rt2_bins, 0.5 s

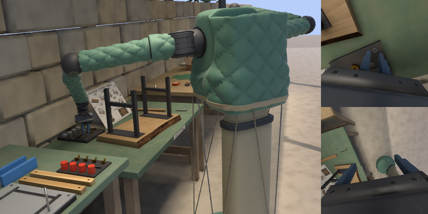R 600 -539 1292, 1 0 -100, -78 -63 0, 110. L 711 608 786, 0 0 -100, -5 100 0, 22. Base. Camera -1318 1096 1491, 86 -44 -27, -47 -88 -6

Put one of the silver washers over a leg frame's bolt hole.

0 128 128 128 128 128 128 0 130 128 103 128 128 128 204 128 128 128
